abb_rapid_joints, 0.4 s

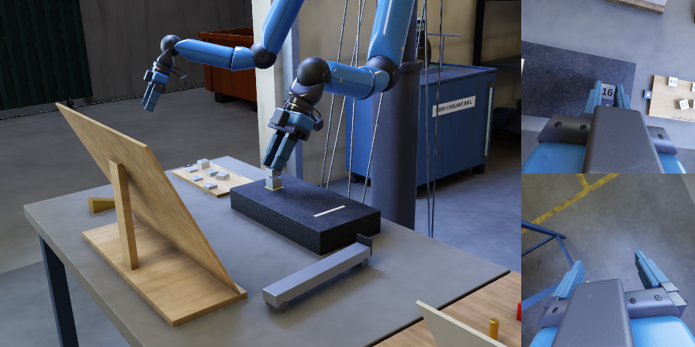R joints 35 20 85 9 -78 -19, 569 -522 104, 45 -13 -88, -28 -96 0, 94. L joints 17 16 90 9 -73 -15, 634 348 107, 56 1 -83, 3 -100 0, 25. Torso joints 779. Base. Camera 1313 1353 494, -51 -80 -32, -83 55 -5
T_ROB_R: MoveAbsJ [35.4,20.3,84.6,8.8,-78.4,-18.8], vmax, fine, tool0;
T_ROB_R: g_MoveTo 94.0;
T_ROB_L: MoveAbsJ [16.8,15.5,90.0,8.9,-72.9,-15.5], vmax, fine, tool0;
T_ROB_L: g_MoveTo 25.0;
Set_torso [779.4];
Set_base [0.0,0.0,0.0];

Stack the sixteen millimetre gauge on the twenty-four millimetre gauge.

T_ROB_L: MoveAbsJ [16.8,15.5,89.2,9.0,-72.0,-15.7], vmax, fine, tool0;
T_ROB_L: g_MoveTo 0.3;
